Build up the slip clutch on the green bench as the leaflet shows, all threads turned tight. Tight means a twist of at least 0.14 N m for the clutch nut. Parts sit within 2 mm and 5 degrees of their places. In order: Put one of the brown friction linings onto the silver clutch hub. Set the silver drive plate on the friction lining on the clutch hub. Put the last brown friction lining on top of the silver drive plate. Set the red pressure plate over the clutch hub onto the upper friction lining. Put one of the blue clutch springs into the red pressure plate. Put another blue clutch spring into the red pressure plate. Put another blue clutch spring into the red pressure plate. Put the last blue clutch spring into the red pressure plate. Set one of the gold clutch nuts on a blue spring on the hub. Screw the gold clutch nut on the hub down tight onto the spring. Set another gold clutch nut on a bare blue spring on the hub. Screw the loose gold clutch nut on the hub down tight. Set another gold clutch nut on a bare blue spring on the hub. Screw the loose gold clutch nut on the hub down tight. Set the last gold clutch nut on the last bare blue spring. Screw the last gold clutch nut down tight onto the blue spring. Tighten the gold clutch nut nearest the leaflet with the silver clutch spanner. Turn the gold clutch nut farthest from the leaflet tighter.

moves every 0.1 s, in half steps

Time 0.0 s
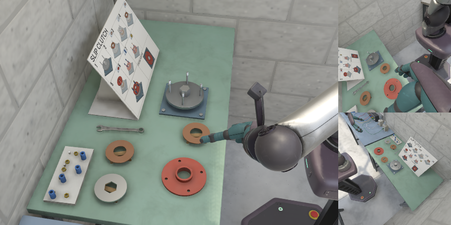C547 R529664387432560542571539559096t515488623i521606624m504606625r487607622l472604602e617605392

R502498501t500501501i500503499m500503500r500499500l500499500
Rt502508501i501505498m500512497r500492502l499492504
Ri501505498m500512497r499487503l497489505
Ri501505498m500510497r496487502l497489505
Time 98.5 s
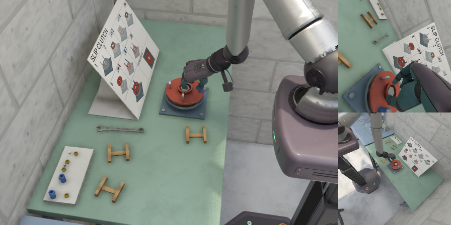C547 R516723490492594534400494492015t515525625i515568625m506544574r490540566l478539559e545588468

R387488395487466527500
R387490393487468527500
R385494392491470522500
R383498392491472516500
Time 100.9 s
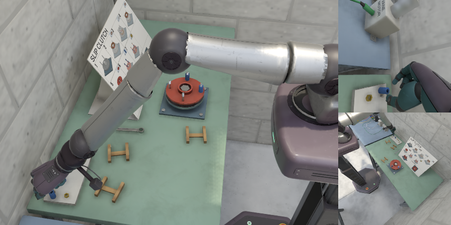C547 R411738396473591532425501434015t515525625i515568625m506544574r490540566l478539559e502623412

hold
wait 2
R503498503
hold
R503498503
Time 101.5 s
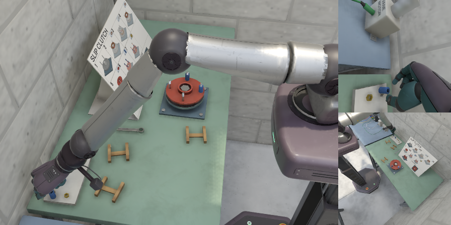C547 R411738396473591532425501434015t515525625i515568625m506544574r490540566l478539559e502623412

hold
hold
R501512506
R500526508500502500500
R502534508
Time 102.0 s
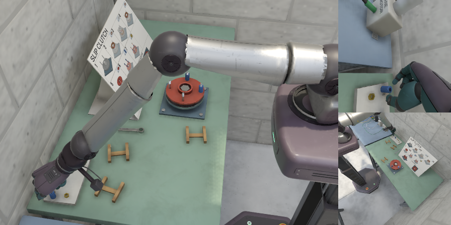C547 R411741397473591532425501434015t515525625i515568625m506544574r490540566l478539559e501625413

R501530504
R502520502
R502508502498500502500
hold
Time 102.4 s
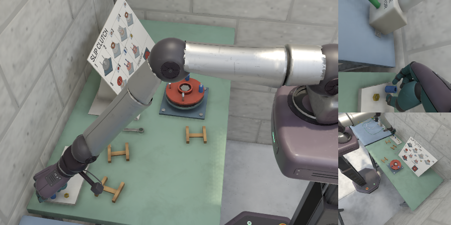C547 R411744397473591532424500434015t515525625i515568625m506544574r490540566l478539559e501629412

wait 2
R502498500
hold
Rt500506500i501490501
R502498502
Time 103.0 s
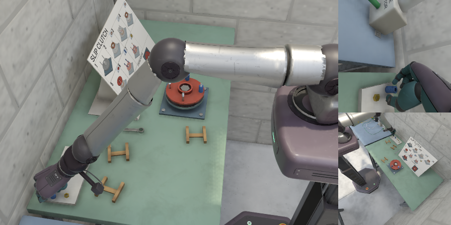C547 R411744397472591532424500434014t515526625i515567625m506544574r490540566l478539559e501629412

Rt500506500i500495500
Rt500505499i500497499
Rt500503499i500495499
Rt500506498i501490497m500499497r500500498l501500498
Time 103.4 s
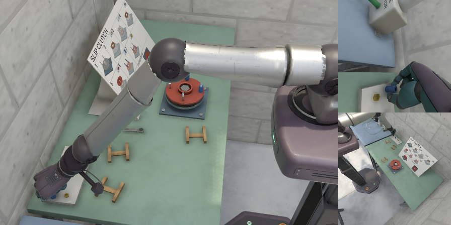C547 R411744397472591532424500434005t515532624i516560626m506544574r490540566l478539559e501629412

Rt500506498i501489497r500500497
Rt500508498m500500497l501501497
Rt501508498i501493498m500500497r500500497
Rm500500497r500500497l501500498
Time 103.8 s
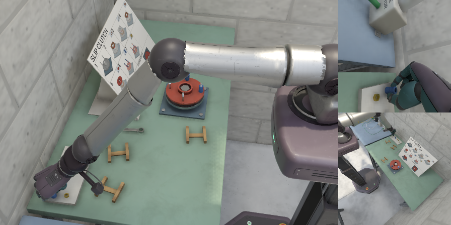C547 R411744397472591532424500434005t514530624i516557625m506544571r490540563l479540557e501629412

Rm500500497l500500498
Rm500500497r500500497l500500498
R505494503
R508472509t502508498m500500497r500501498l500501498
R516450519
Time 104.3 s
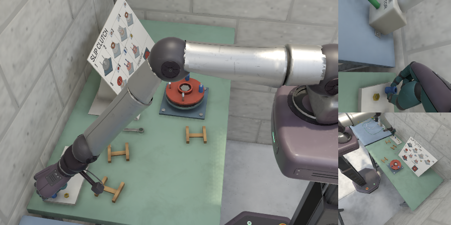C547 R411744397472591532424500434005t515531624i516557625m507544567r490540559l479540554e501628412

R539436549491502504500
R564440578479504509500m500501498r500501499l500501499
R583446603472504512500
R591454609470504513500
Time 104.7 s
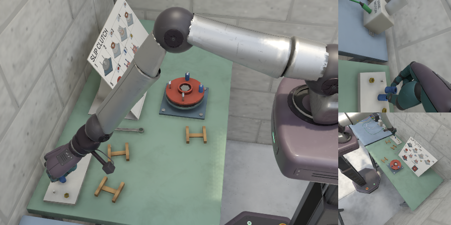C547 R419734408469592525423491436005t515531624i516557625m507545564r490542558l478541552e505615426

R596458612470504513500
R595460610472504512500
R596464612477506509500
R595468610485510505500
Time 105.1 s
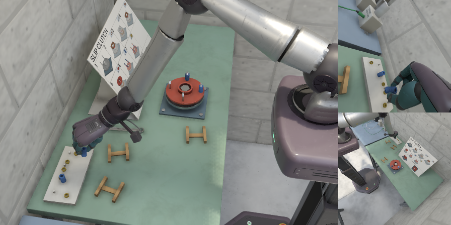C547 R435727427463592511423476441005t515531624i516557625m507545564r490542558l478541552e517609452

R595474610492514502500
R595476608498516500500
R595480610502518500500
R593480611504518499500
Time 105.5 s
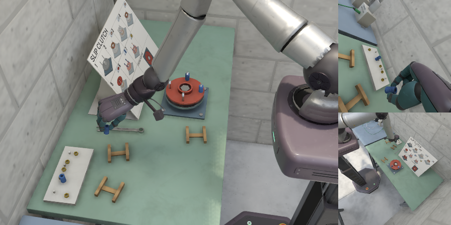C547 R449723444463592511419473448005t515531624i516557625m507545564r490542558l478541552e529602463

R593480611504520499500
R593480611503520497500e568468541
R593482611505520497500
R593484611507520494500
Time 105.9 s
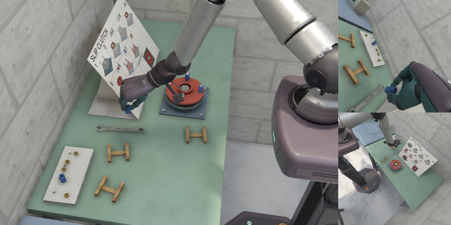C547 R467719466466592518413476458005t515531624i516557625m507545564r490542558l478541552e540596470

R593490609510522490500
R591492609513526485500
R591496607517528482500
R588498606518528480500
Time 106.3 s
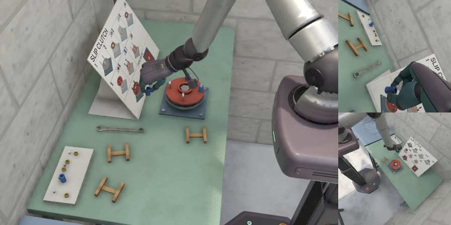C547 R480718483474593527407483468005t515531624i516557625m507545564r490542558l478541552e548590472

R585500598520530477500
R574500588518528478500
R560508569513522485500
R544514552509512492500
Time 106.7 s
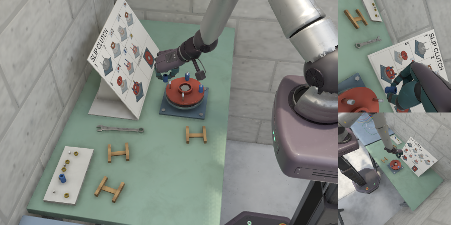C547 R495719500491591539401497483005t515531624i516557625m507545564r490542558l478541552e548587470

R527514531
hold
R507502503
hold
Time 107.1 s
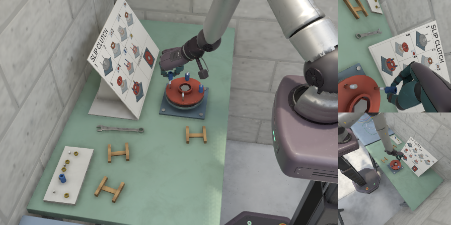C547 R499721506494591542401500486005t515531624i516557625m507545564r490542558l478541552e548589471

hold
R502498498
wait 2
R499498496
hold
R501498496
hold
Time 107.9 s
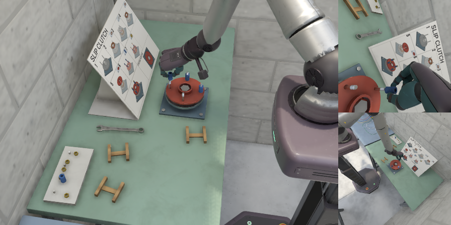C547 R499721505494591542401500486005t515531624i516557625m507545564r490542558l478541552e548589471

hold
hold
R502502498498500502500
R501504496497500505500
R501508496t502509498i501494499
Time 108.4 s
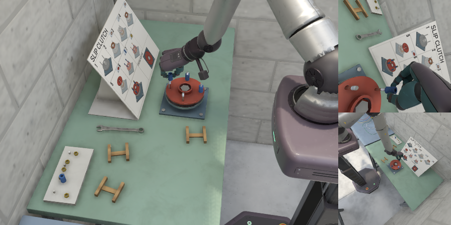C547 R499721505493591541401499486005t515531624i516557625m507545564r490542558l478541552e548589471

R502510498
R502512498
R502514500
R502520498t501506499i501494498m500500501
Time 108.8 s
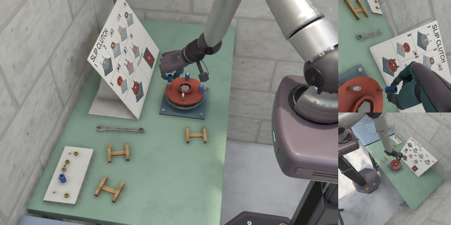C547 R499723505492591541401498486005t516532624i516558626m507545564r490542558l478541552e548591473

R502530498t501505499i501495498m500499502r500500501l501499501
R502536498t500504499m500499503l501499502
R502534498t500503499i500496499m500499503r500499502
R503528497t501504499i501495499r500499502l500499502
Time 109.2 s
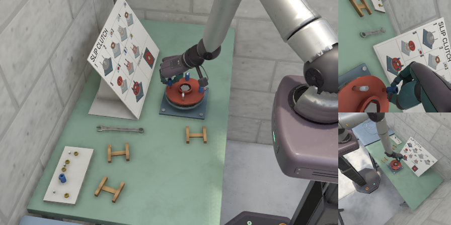C547 R499729505492591541401498486005t515531624i516559626m507544567r490541559l479540554e546596474

R502520498t502506498i501493498r500500501l500500501
R502512498t501506498m500500499r500501499
R502508498l500501499
Ri501493498
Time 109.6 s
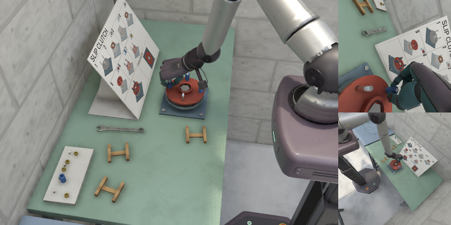C547 R499732505492591541401498486004t515531624i516558626m507544567r490542559l478541554e545599475

Rt501507498m500501499
Ri501492497m500501499r499500499l501500499
Rm500501498
Rr500500499l500500499
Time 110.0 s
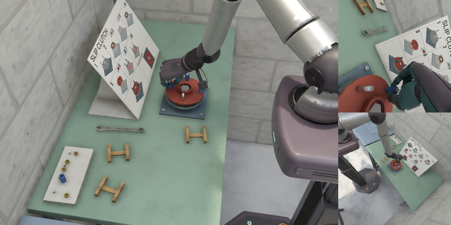C547 R499732505492591541401498486005t515532624i516558626m507545566r490542558l479541553e545599475

hold
Rt501504499i501496499
Rt500501500i500500501m500500501
Rt500498500i500502500
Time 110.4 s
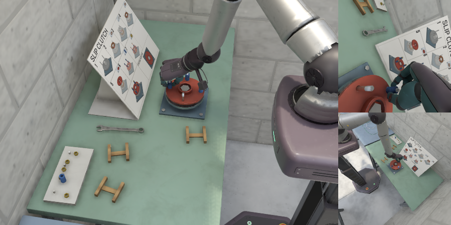C547 R499732505492591541401498486005t515531624i516559626m507545565r490542558l478541553e545599475

Rt500496500i499504499
R502498498t500493500i499508499m500500502r500500502l500500502
Ri499508499m500498504r500498503l501499504
Rt500499500i500505500m499500504r500497504l500500503
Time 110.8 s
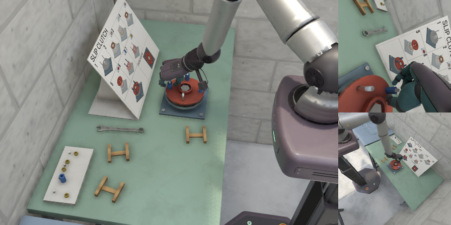C547 R499732505492591541401498486015t515525624i515566625m507544567r490541560l478541555e545599475

Rm499501503r500498504l500500503
Rm500501503r500500502l500500502
Rm500500502r500500502
Rm500500502r500500502
Rm500500502l500500501
hold
Rr500501501l501499502
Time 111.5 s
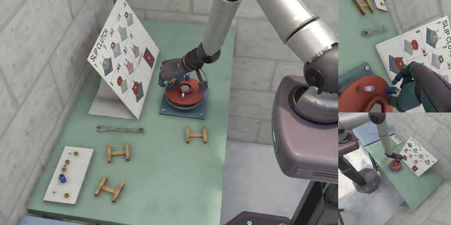C547 R499732505492591541401498486014t515527624i515568625m506545573r490539565l478540558e545599475

R502494498t500499500m500499501r500501501
R496472493
R486450481500498502500m500499501
R461440451493490508500e518456488
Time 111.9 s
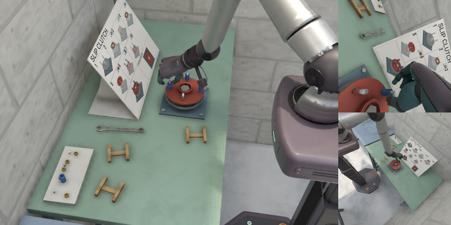C547 R498728504492591541401497486015t515526624i515568625m506544574r490540566l479539560e545596473

R436448422487478515500e522472497
R415460400482472520500e518492506
R405470390480468523500e503508505
R399478385480470521500
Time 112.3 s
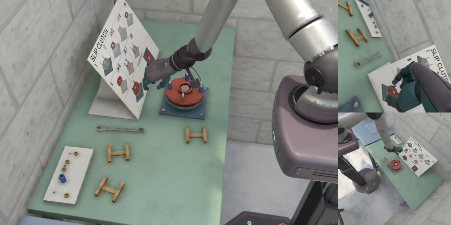C547 R482721486476593529406484471015t515526624i515568625m506543574r490540566l479539560e548592473

R397484381483472518500
R397488381486474513500
R396494379491476508500
R396496379495478505500
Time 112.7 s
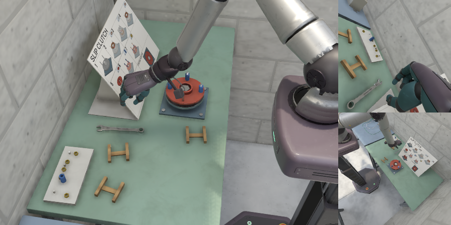C547 R464719466466592517412475459015t515526624i515568625m506543574r490540566l479539560e541596471

R396498379497480503500
R396500379497480503500
R394504380496480501500
R396516379503484497500
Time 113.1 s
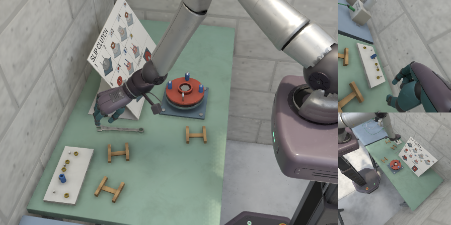C547 R445720445464592511418474449015t515526624i515568625m506543574r490540566l479539560e529600463

R396528379513488493500
R398542379524492489500
R401552382530494485500
R409554389532496485500
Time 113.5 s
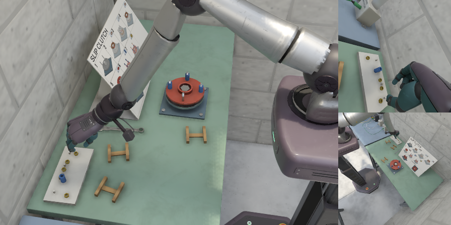C547 R430726428469593520419485443015t515526624i515568625m506543574r490540566l479539560e513607443

R417552401532498485500
R434548420524498489500
R451544441517498494500
R472530467508500498500
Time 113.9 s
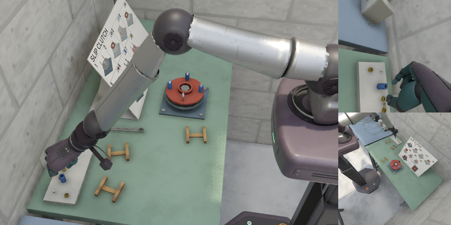C547 R417736412475591533420500440015t515526624i515568625m506543574r490540566l479539560e503616420

hold
hold
hold
hold
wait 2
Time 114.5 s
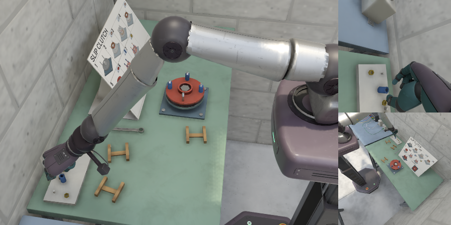C547 R416737411475591534419500441015t515526624i515568625m506543574r490540566l479539560e503618416

R503500505
hold
hold
hold
hold
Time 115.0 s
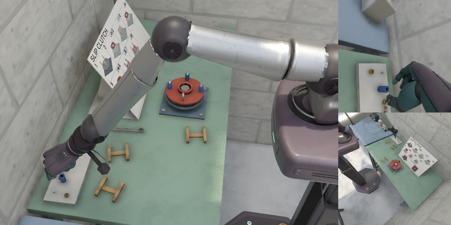C547 R416737411475591534419500441015t515526624i515568625m506543574r490540566l479539560e503619417

R500512502
R498528502
R500536502
R502534502
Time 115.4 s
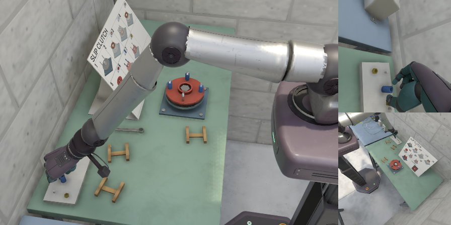C547 R415741412476591534419501441015t515526624i515568625m506543574r490540566l479539560e502622417

R502520502
hold
hold
hold
Rt500510500i500491500
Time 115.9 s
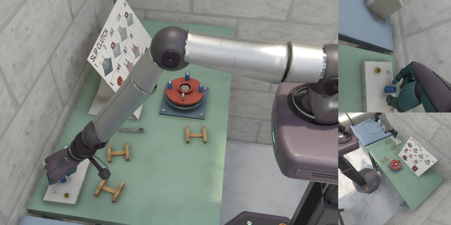C547 R415744412475591534419500441015t515526624i515568625m506543574r490540566l479539560e502625417

Rt500504499i500496499m500500499l500500499
Rt500503500i500496500m499500500l500500499
Rt500503500i500496500l500499500
Rt500502501i500497501
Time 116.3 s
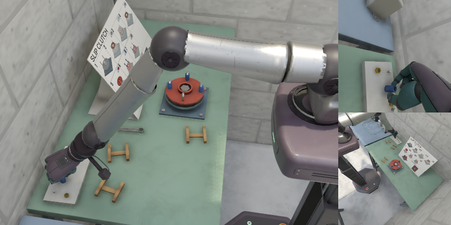C547 R415744412475591534419500441006t515531624i515561626m506543574r490540566l479539559e502625417

Rt500503500i500496500l500500501
Rt500501499l500501500
Rt501503498i501496498m501500498r500500498l500501498
Rm501500497r500500497
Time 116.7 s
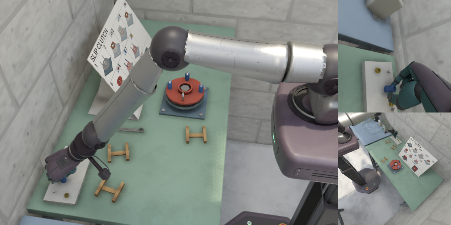C547 R415744412475591534419500441004t515532624i516559625m506543573r490540565l479539559e502625417

Rt501505499i501496499l500500497
Rt500504500m500500497r500500497
Rm500500497l500500498
Ri500497499r499501498l500501498
